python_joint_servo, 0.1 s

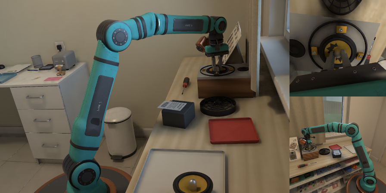R joints -48 21 80 0 78 -64, 602 601 133, 0 0 -100, -93 -37 0, 22. Camera 740 -870 641, -33 86 -39, 94 30 -13
arm.servo_j([-0.838, 0.373, 1.401, -0.001, 1.365, -1.113])
arm.gripper.move(0.022)

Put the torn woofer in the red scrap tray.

arm.servo_j([-0.837, 0.370, 1.383, -0.001, 1.388, -1.113])
arm.gripper.move(0.000)
